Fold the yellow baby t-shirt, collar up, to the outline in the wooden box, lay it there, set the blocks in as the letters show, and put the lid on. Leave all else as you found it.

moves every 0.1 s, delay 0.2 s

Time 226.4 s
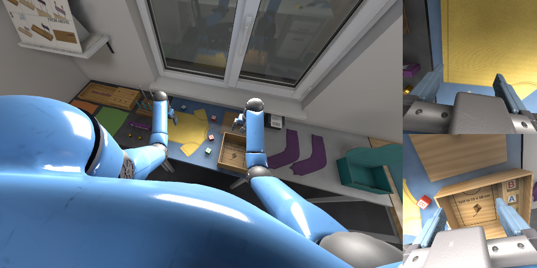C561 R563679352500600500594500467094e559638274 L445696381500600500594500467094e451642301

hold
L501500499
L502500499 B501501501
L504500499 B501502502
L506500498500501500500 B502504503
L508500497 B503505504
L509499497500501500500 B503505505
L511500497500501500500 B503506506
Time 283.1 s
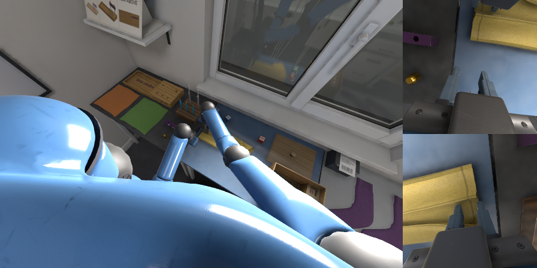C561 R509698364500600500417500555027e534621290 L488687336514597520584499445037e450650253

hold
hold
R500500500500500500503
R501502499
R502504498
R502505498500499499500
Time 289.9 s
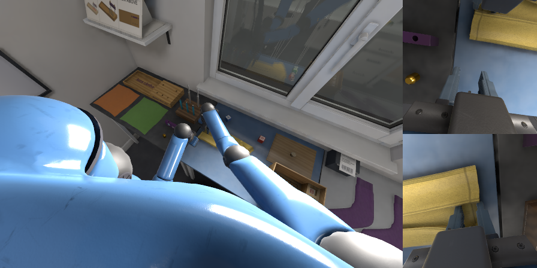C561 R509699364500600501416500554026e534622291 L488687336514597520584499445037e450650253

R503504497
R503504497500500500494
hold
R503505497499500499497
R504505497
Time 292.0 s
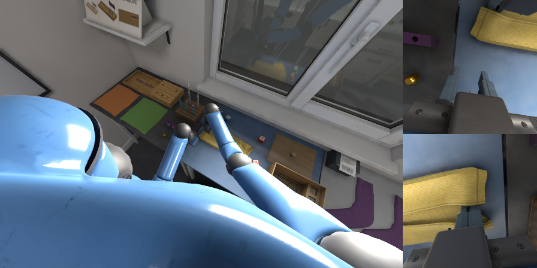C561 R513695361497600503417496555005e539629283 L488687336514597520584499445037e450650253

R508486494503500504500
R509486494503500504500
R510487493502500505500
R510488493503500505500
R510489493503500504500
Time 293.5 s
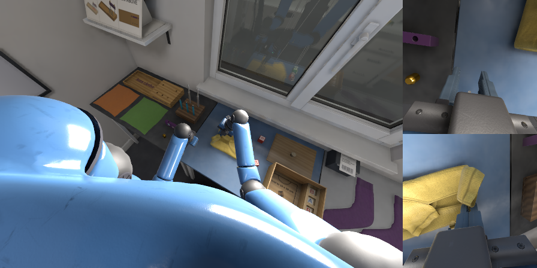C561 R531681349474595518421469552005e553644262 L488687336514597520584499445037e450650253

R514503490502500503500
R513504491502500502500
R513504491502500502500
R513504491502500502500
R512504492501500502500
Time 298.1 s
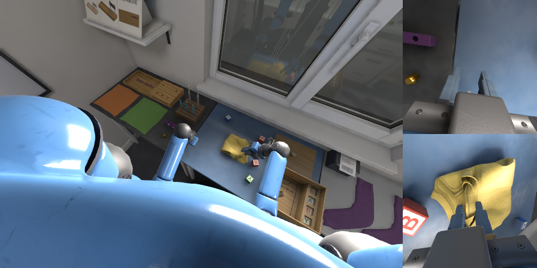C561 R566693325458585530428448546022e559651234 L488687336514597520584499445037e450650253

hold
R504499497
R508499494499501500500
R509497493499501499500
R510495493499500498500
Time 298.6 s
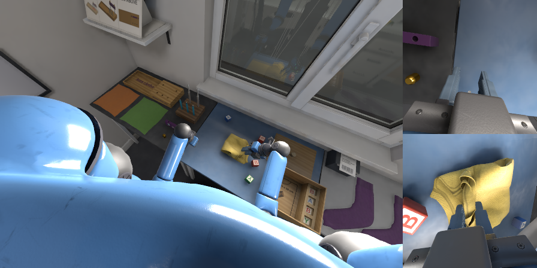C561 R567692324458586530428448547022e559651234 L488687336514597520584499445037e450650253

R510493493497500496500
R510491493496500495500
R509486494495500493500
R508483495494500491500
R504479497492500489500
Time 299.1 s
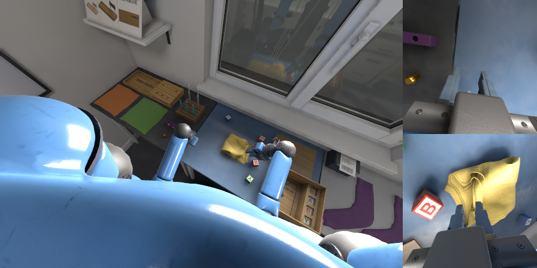C561 R572688321464590526425455549022e560651234 L488687336514597520584499445037e450650253

R500476499491500488500
R497478502491500488500
R496487503494500491500
R498495502497500496500
hold
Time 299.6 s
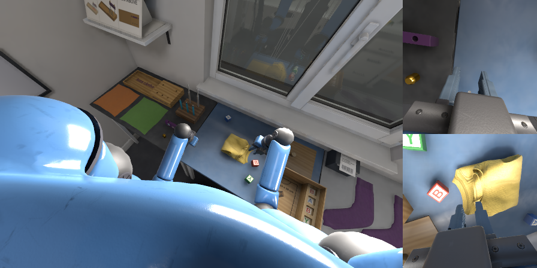C561 R573677320485598512418481554022e561649243 L488687336514597520584499445037e450650253

hold
hold
hold
hold
hold
hold
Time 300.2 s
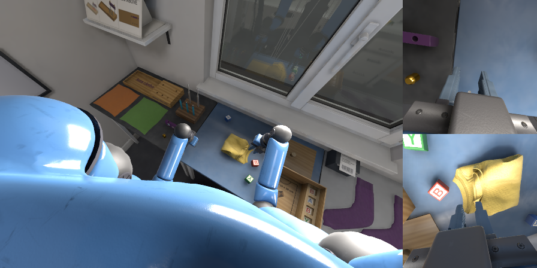C561 R573676321485598511418482554022e561649243 L488687336514597520584499445037e450650253

R500501500
hold
hold
hold
R497500505499500499503 L507499499499501500503
R494501510499500498508 L514498498498501499504
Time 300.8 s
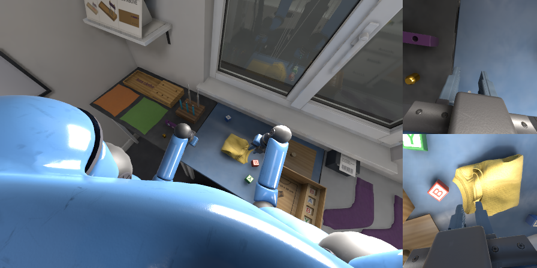C561 R573677321485598511418482554022e561649243 L488687336514597520584499445037e450650253

R492502513498500497500 L518497499498500499500
R491503515498500497514 L521496499498500499506
R490503517498500496500 L523497498498501498500
R489503518497500496506 L525497497497501498500
R487504518497500496500 L528497496497501498500
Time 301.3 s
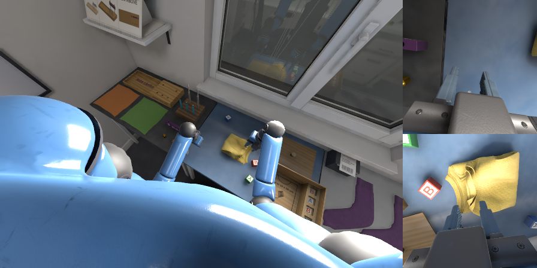C561 R569678326489599508417486555036e561648248 L496686335515597517583497445043e452651257

R487505519497501495506 L530498497497501498505
R486505520497501495500 L530499497496501498500
R485505520496500495500 L530498497496500498500
R485506519494500496500 L530499497497500499500
R485506518493500497500 L530500497496501499500
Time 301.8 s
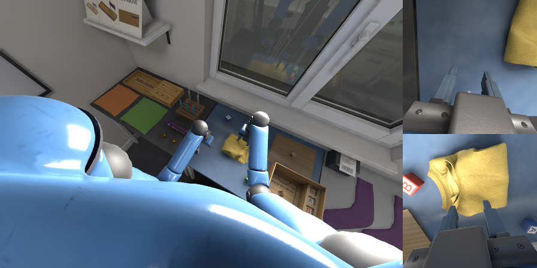C561 R562680336498600502417497556048e558645259 L511685334518598511582491444048e456651265

R486505516494500497500 L528501497496501499500
R487505515494501497500 L526502497496500499500
R487505514494501497500 L524502497497500499500
R488505512495500498500 L522502497497501499500
R489504510496500498500 L519502498497501499500
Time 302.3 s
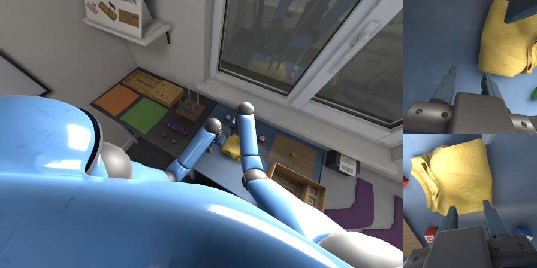C561 R554684346505599489418510556048e554638273 L527685332520598504582486444048e464650273

R491503509496500498500 L515501498498500499500
R495502505 L508501499499500499500
L503500500
hold
hold
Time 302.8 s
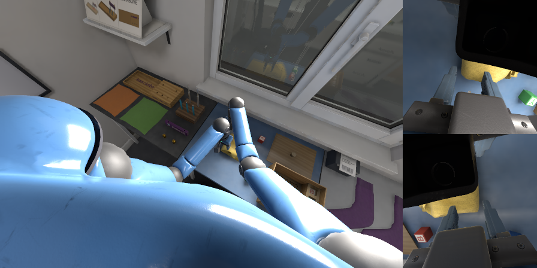C561 R549686351509598481418518555048e551632282 L536686331521598500581482444048e469649276

hold
hold
R500503500 L500503500
R500506500 L500506500
R501508500 L500508499
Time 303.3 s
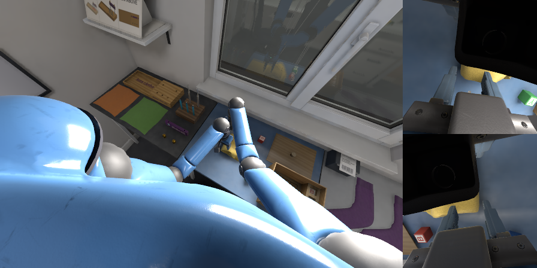C561 R549687351508598482418517555048e551632282 L536687331521598500581482444048e469649277

R501510499 L500509499
R501511499 L501511500
R501511500500501500500 L501512500
R501511500 L501511500500499500500
R501511500 L500510500
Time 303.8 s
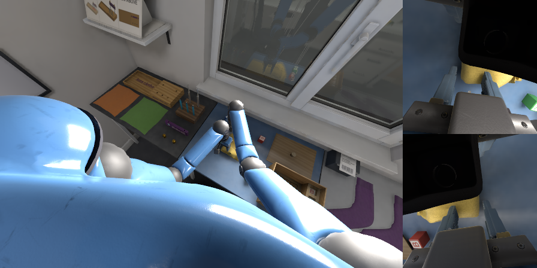C561 R550692351508598481418517555048e552632282 L537692331521598500581482444048e468649276

R501509499 L500508500
R500506500 L500507500
R500504500 L500504500
hold
hold
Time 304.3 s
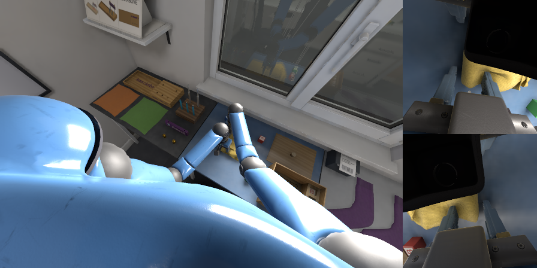C561 R550697351508598481419517555048e552632283 L537697331521598500582482445048e468649276

hold
R500501499500500501500 L501501499
R500502499 L501502500
R500502499 L500502500
R500502500 L500502500
R500502500 L500502500
L501502500
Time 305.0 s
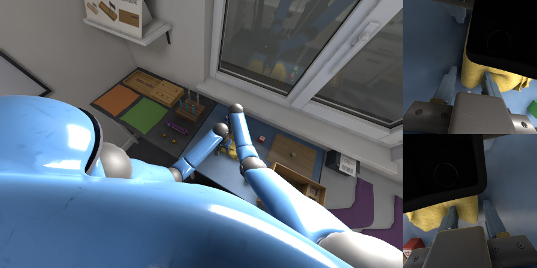C561 R550697351507598481419517555048e552632282 L537697331521598500582482445048e468649276

R500502499 L501502500
hold
hold
hold
R501501500
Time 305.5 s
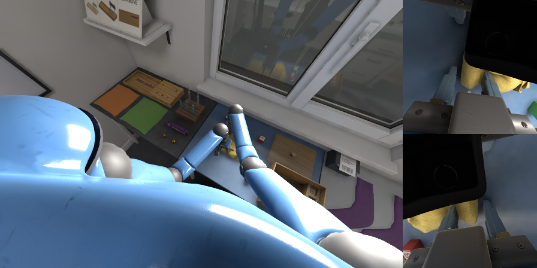C561 R550698351508598481418517555048e552632282 L537698331521598500582482445048e468649276

R501502500 L500502500501501500500
R501502500500500499500
hold
R501502500500500500495 L500502500500500501496
hold
R501503499
L501503500
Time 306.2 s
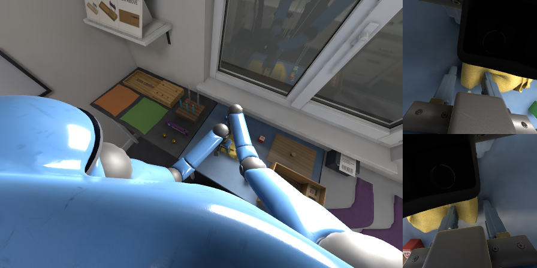C561 R550698351508598482418517555048e552632283 L537698331521598501581483444048e468649276

R501502500 L500502500
R500502500
R501502500500500500495 L501502500500500500495
R502502499
R503502499500500500495 L501501499500500500494
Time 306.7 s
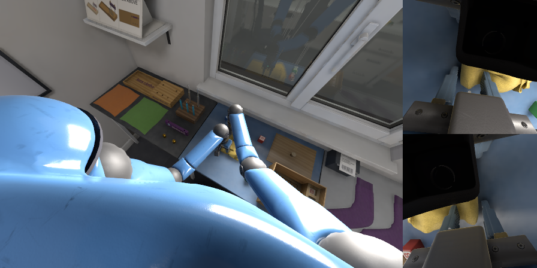C561 R550698351508598482418517555038e552632282 L537698331521598501581483444039e468649276

R503501498 L502501499
R502501498500500500495 L502502499500500501495
R502502498 L502502499
R503502498500500500495 L502501499500500500495
L502501499
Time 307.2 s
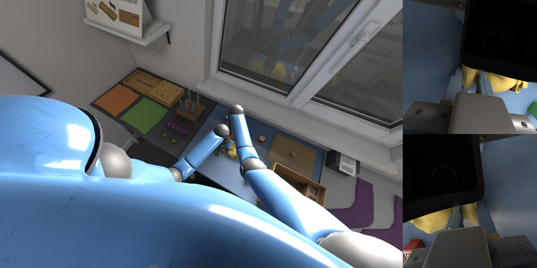C561 R551698350508598482418517555029e552633281 L538698331521598500581483444029e468649276

R502502498500500500495 L502502499500500501495
R503502498 L503502499
R503502498500500500494 L502501498500500500495
R503502498 L502501498
R503502498500500500495 L502502498500500501494
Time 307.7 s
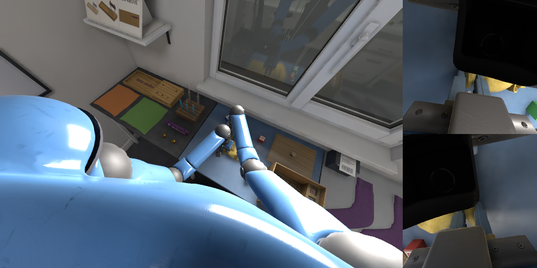C561 R553698349508598482419517555020e553634281 L539698330521598500581483444020e469649276

R503502498 L503502499
R503503498500500500496 L502502499500500500496
hold
R502502499
hold
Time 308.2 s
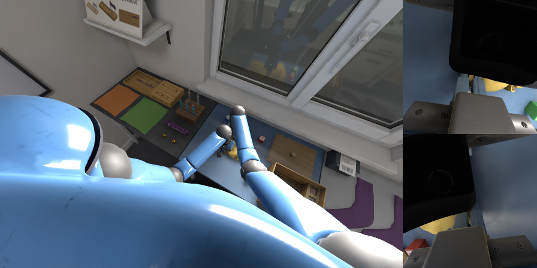C561 R554698349508598482419517555009e553634280 L541698329521598501581483444010e469649276

L501502500500500501495
L501502500500500501495
L500503500
R501503500
hold
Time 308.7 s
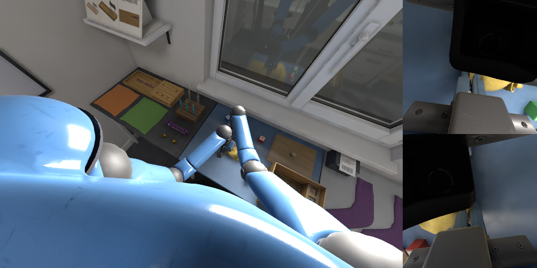C561 R554698349508598482419517555009e553634280 L541698329521598501581483444008e469649276

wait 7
L500502500
hold
hold
R502503499 L500503500
hold
hold
R501503500
hold
hold
hold
hold
hold
hold
L500502500
hold
hold
hold
L500503500
hold
hold
hold
L500502500
hold
hold
hold
L500503500
hold
L500502500499500500500
hold
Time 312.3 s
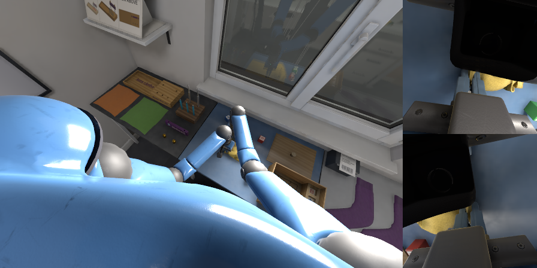C561 R554698349508598482419517555009e553634280 L541698329521598501581483444008e469649276

L500503500
hold
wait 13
R501501500 L500501500
R501497500e500495500 L500497500e500494500
R501491500e501488500 L500491500e500488500
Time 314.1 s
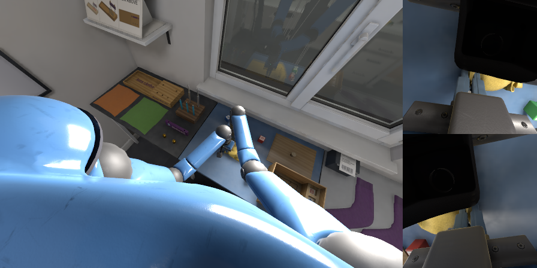C561 R554698349508598482419517555009e553634280 L541698329521598500581482444008e469649276

R501485500e501482500 L501485500e500482500
R501479499e500480500 L500479500e500480500
R500473499e500479500 L500473500e500479500
R500474500e500479500 L500474500e500479500
R500477500e500479501 L500477500e500479500
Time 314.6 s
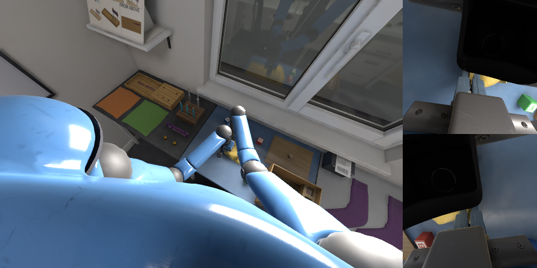C561 R554698348508598482419517555008e553634279 L540697329521598500581483444008e469649276

R500479500e500479501 L500479500e500479500
R500479500e500479501 L500480500e500479500
R500479500e500479501 L500480500e500479500
R500481499e500479501 L500480499e500480499
R500481499e500479501 L499480499e500480499
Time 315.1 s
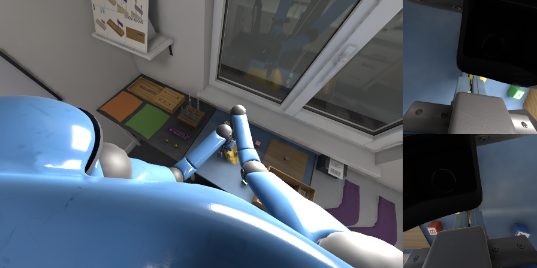C561 R554697348508598482419517555008e553634279 L541697329521598500581483444008e469649276

R500480500e500479501 L499480500e500480500
R500480500e500479501 L500480500e500480500
R500479500e500479501 L500479500e500479500
R500479500e500479501 L500479500e500479500
R500479500e500479501 L500479500e500479500
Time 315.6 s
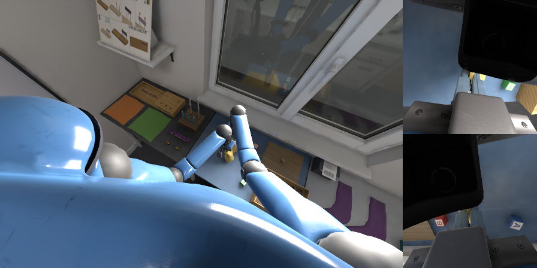C561 R554697348508598482419517555008e553636279 L540697329521598500581483444008e469650276

R500479499e500479501 L500480499e500479500
R500480500e500479501 L500481499e500479500
R500484500e500479501 L500484500e500480499
R500489500e500484501 L500489500e500485500
L500495500
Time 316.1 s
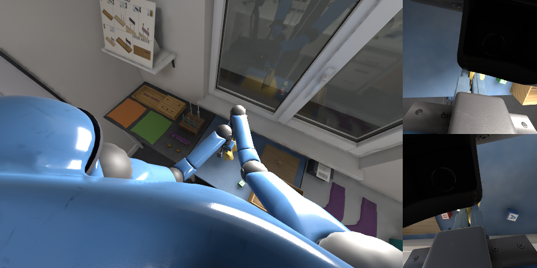C561 R554698348508598482419517555008e553636279 L541697329521598500581483444008e469650276

hold
hold
hold
hold
hold
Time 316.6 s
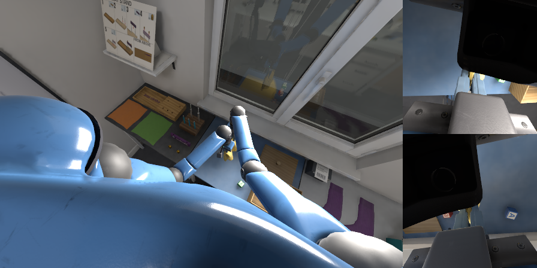C561 R554699348508598482419517555008e553634279 L540698329521598500581483444008e469649275

hold
hold
hold
hold
hold
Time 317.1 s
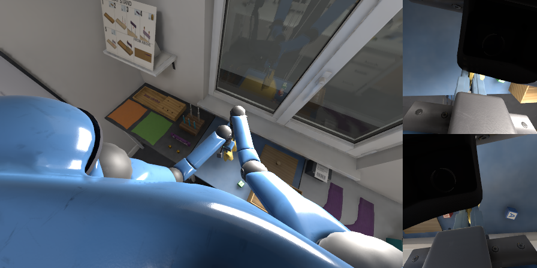C561 R554699348508598482419517555008e553634279 L541698329521598500581483444008e469649275

hold
hold
hold
hold
hold
hold
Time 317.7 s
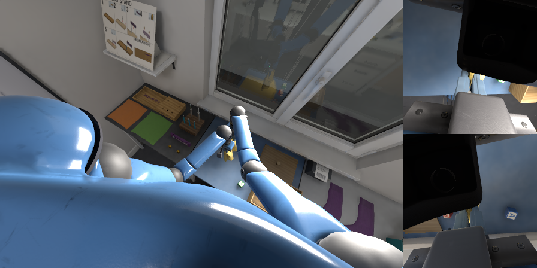C561 R554699348508598482419517555008e553634279 L541698329521598500581483444008e469649275

R501499499500502501500 L499499500501502501500
R502499498500504502500 L499499500502504502500
R503499497501505502500 L500499499502505502500
R503499496502506502500 L500499499502506502500
R503498496502507502500 L499498500502507503500
R504497496502507503500 L499498500502507503500
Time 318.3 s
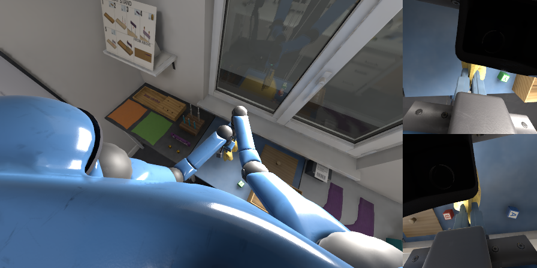C561 R555699348505598482421515560008e554635278 L540698329519598501579486440008e469649275

R504498495502508503500 L499498500502508503500
R504498495503509503500 L499498500503509503500
R504497495503509503500 L499497500503509503500
R505497494503509503500 L499496500503509503500
R504496495503510503500 L499495500504510503500
